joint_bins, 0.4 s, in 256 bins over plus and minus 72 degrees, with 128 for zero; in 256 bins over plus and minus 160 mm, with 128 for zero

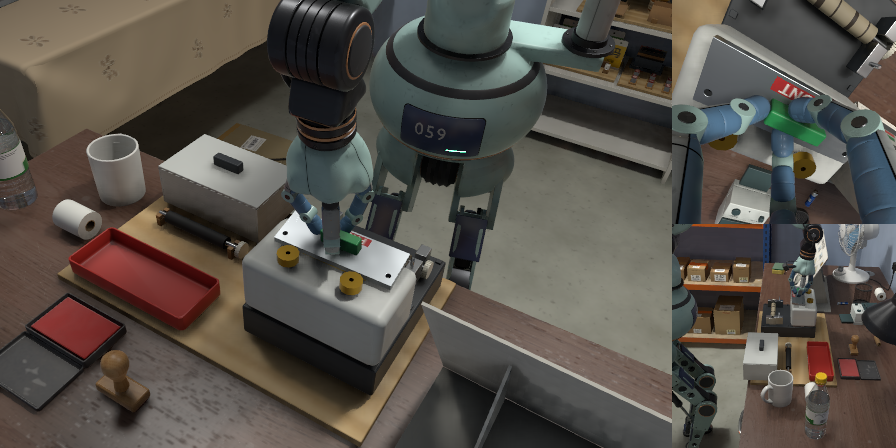R joints 9 34 93 3 54 -90, 483 -70 178, -14 4 -99, 19 98 2, 17, tips 0 -21 145, 12 6 146, -14 6 146. Torso joints 273. Base. Camera 997 74 648, -73 -20 -65, -30 95 5

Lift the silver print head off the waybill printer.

128 128 128 128 128 128 81 128 119 129 143 136 129 115 135 129 128 128 128 128
